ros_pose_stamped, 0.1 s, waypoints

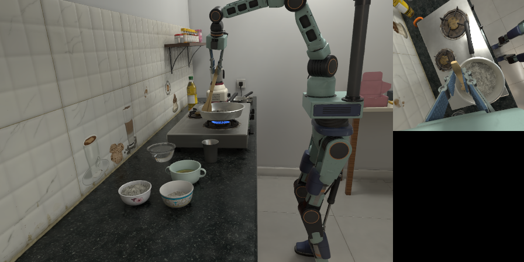R 560 0 375, 10 -29 -95, -98 14 -15, 20. Base. Camera 333 1489 501, 22 -93 -29, -97 -21 -6
pose: {position: {x: 0.5605, y: 0.0000, z: 0.3746}, orientation: {x: 0.641, y: -0.752, z: 0.145, w: 0.055}}
gripper: {position: 0.0202}
base: {forward: 0.0000, left: 0.0000, turn_left: 0.000}

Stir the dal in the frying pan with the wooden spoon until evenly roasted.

pose: {position: {x: 0.5491, y: 0.0222, z: 0.3666}, orientation: {x: 0.663, y: -0.741, z: 0.098, w: 0.048}}
gripper: {position: 0.0000}
base: {forward: 0.0001, left: -0.0002, turn_left: -0.001}
